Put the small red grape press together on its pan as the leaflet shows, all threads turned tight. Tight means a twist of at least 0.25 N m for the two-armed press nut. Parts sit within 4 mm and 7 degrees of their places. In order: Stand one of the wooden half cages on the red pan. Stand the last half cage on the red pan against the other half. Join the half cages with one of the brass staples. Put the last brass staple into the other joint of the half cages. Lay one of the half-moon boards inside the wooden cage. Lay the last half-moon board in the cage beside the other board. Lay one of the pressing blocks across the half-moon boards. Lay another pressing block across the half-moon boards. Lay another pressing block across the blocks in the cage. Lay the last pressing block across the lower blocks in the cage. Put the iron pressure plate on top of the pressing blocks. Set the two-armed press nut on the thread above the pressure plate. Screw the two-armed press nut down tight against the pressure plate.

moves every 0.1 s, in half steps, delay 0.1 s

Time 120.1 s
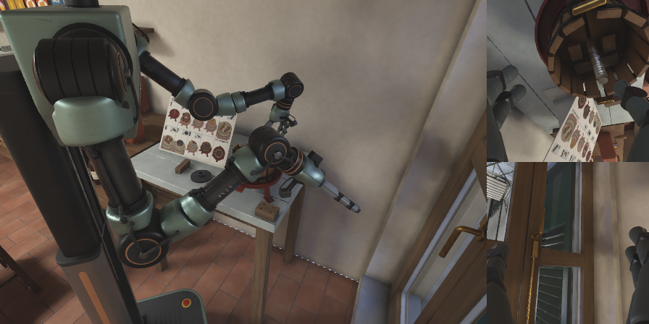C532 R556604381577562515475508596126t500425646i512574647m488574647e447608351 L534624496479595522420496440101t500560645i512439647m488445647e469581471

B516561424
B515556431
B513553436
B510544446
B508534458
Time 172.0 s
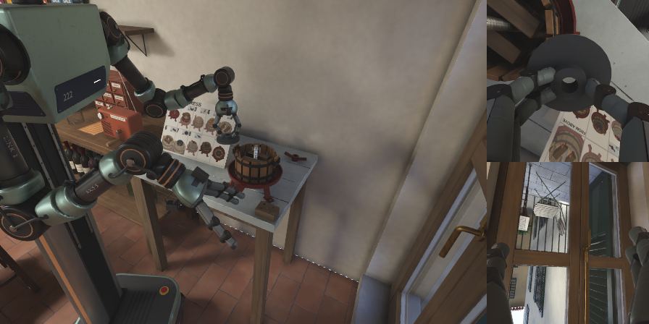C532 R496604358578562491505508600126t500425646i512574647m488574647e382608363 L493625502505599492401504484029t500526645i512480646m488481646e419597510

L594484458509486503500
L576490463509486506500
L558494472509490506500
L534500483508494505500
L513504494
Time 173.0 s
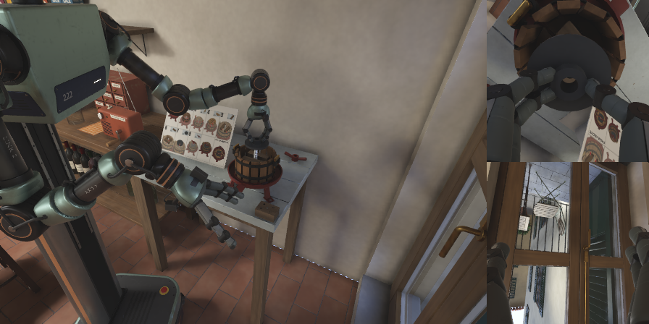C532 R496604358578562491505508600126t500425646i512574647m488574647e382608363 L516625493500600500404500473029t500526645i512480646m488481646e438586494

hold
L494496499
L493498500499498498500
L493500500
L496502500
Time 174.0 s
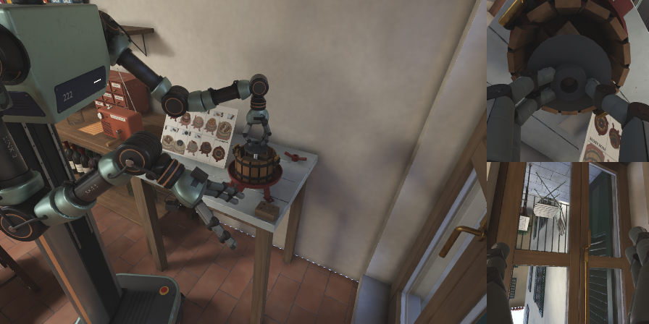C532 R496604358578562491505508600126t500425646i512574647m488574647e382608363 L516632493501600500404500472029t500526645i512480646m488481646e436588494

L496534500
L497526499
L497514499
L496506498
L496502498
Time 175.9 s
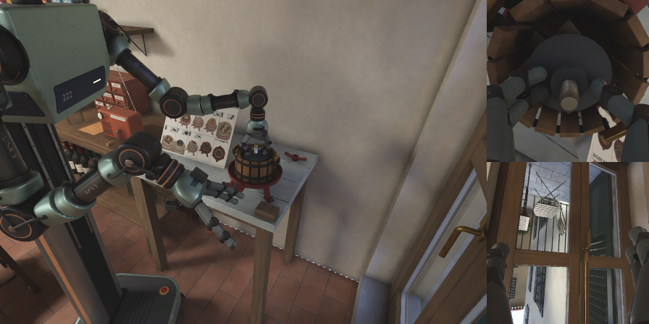C532 R496604358578562491505508600126t500425646i512574647m488574647e382608363 L515640493501600500404501472048t500534645i512468647m488469647e435589494

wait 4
L497492499
L497486499
L497474499
L498460501
L498436501
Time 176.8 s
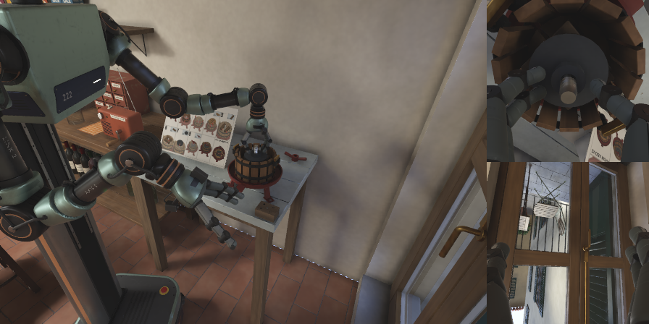C532 R496604358578562491505508600126t500425646i512574647m488574647e382608363 L515637493501600500404501472048t500533645i512468647m488468647e435589494

L498422501
L497430499
L497454499
L497476499
hold
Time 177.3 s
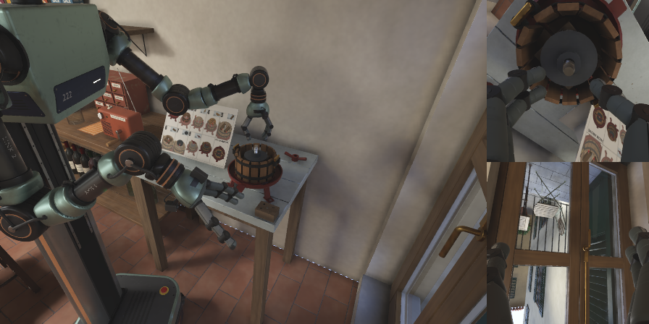C532 R496604357578562491505508600126t500425646i512574647m488574647e382608363 L515622493501600500404501472048t500533645i512468647m488468647e438586494

hold
L498498501
B505502500
B513504500
B524508500
B533511500
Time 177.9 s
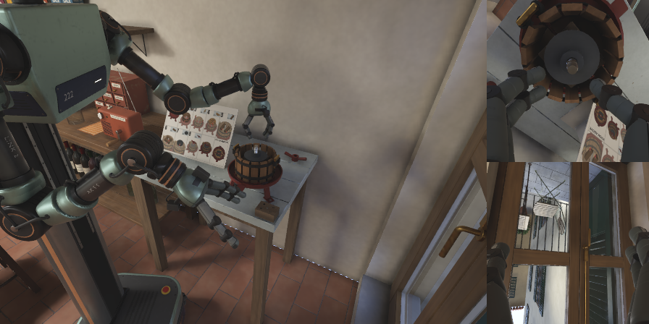C532 R498604358578562491505508600126t500425646i512574647m488574647e384608363 L518621494501600500404501472048t500533645i512468647m488468647e441586495

B542514500
B549516500
B554518500
L498498501 B557519500
B560520501
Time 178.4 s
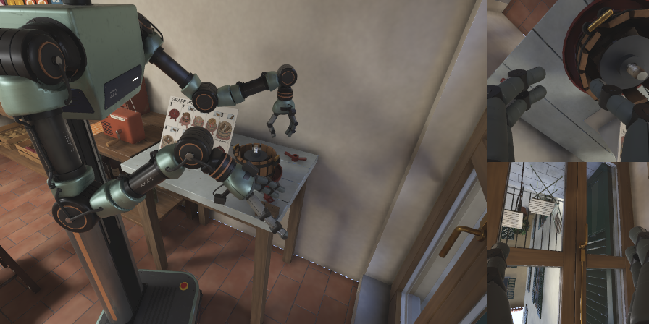C532 R528604366578562491505508600126t500425646i512574647m488574647e414608371 L547622502501600500404501472048t500533645i512468647m488468647e470586503

B560520501
B561521500
B558520500
B552517500
B547515500
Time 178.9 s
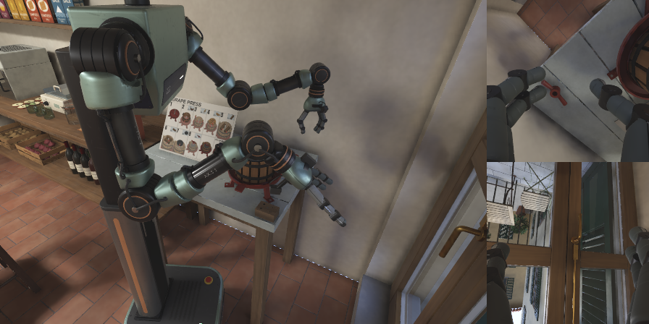C532 R560605375577563491505508600126t500425646i512574647m488574647e445608380 L579622511500600500404500472048t500533645i512468647m488468647e501586512

L489492498500500500500 B541514500
L491494497 B532511500
B523508500
B513504500
hold
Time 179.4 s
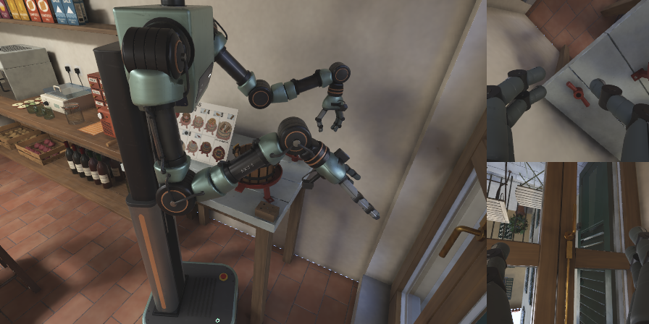C532 R575605380577563491505508600126t500425646i512574647m488574647e459608384 L594622515500600499404500472048t500533645i512468647m488468647e516586516

hold
hold
hold
hold
hold
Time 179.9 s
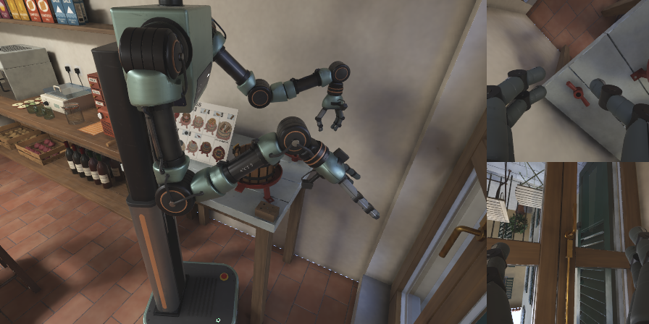C532 R575604379578562491505508600126t500425646i512574647m488574647e461608384 L594621515500600500404500472048t500533645i512468647m488468647e517586516

hold
hold
hold
hold
L489510509500494500500t500502500i500497500m500497500
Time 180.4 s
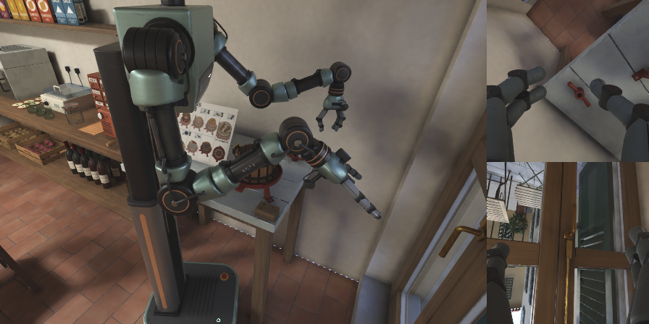C532 R575604379578562491505508600126t500425646i512574647m488574647e461608384 L594621515500600500404500472048t500533645i512468647m488468647e518586516

L483530525500486500500t500505500i500495500m500495500
L470556546500474500500
L457578563500464500500
L447594577500456500500
L443600582500454500500
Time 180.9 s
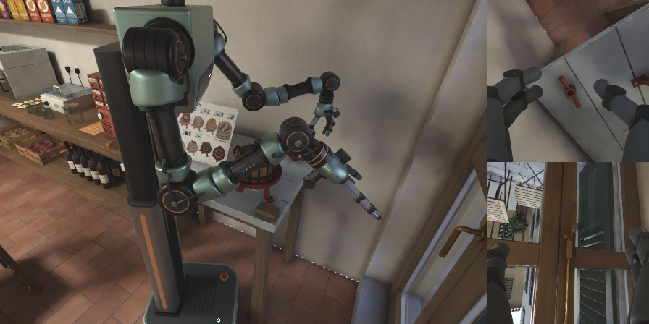C532 R575604379578562491505508600126t500425646i512574647m488574647e461608384 L587635525500600500412500452057t500538645i512464647m488464647e510591523

L442604583500452500500
L445604581500452500500
L449596576500454500500
L452588566502460499500
L469564541502476499500
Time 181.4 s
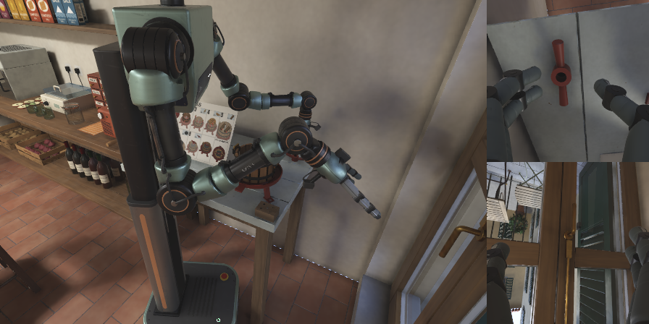C532 R575604379578562491505508600126t500425646i512574647m488574647e461608384 L572664548500600500443500418057t500538645i512463647m488464647e493597539

L485540517500490500500
L497516502
hold
L499496498502500499500
hold
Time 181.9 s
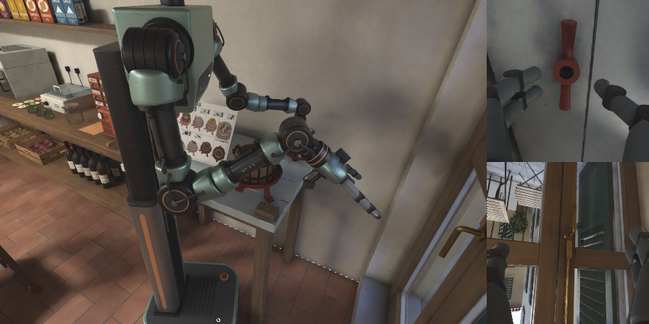C532 R575604379578562491505508600126t500425646i512574647m488574647e461608384 L571670550500600500447500415057t500538645i512463647m488464647e493597539

L497498499
L499500498t500496500i500504500m500504500
L502506499t500495500i500505500m500505500
L503516501t500495500i500505500m500505500
L502526499t500495500i500505500m500505500
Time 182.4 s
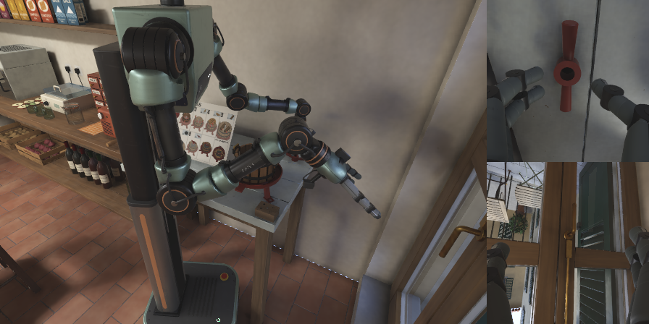C532 R575604379578562491505508600126t500425646i512574647m488574647e461608384 L571672550500600500447500415049t500534645i512467647m488468647e494597538

L500532500t500495500i500505500m500505500
L500530500t500495500i500505500m500505500
L497524499t500495500i500505500m500505500
L497512499t500495500i500505500m500505500
Lt500495500i500505500m500505500
